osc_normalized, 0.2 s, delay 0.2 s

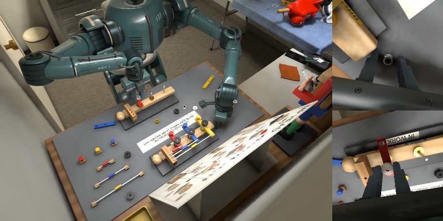R 301 -170 981, 0 0 -100, 1 100 0, 21. L 563 79 885, 0 0 -100, -63 77 0, 34. Base. Camera 857 -430 1699, -48 36 -80, 58 82 2

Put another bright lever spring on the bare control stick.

[0.000, 0.001, -0.040, 0.000, 0.000, 0.000, 1.00, 0.000, 0.000, 0.000, 0.000, 0.000, 0.000, 0.38, 0.000, 0.000, 0.000]
